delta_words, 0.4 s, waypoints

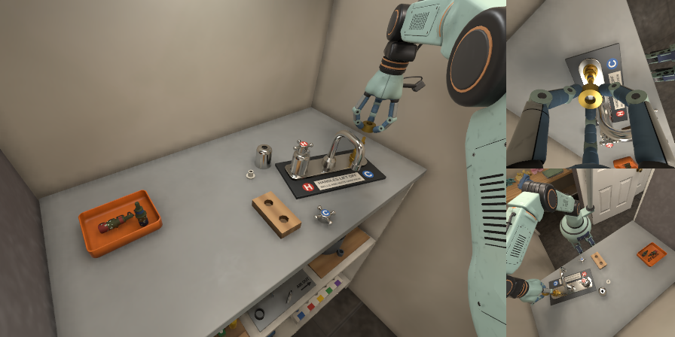R 349 345 625, -1 100 -1, -45 -1 -89, 30, tips 0 -23 146, 20 11 146, -21 12 146. Base. Camera 490, 3 64 77, 100 -5 0

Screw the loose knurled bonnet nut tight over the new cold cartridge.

R down 13 tipaway 0 close 15t500515494i480491490m520490490
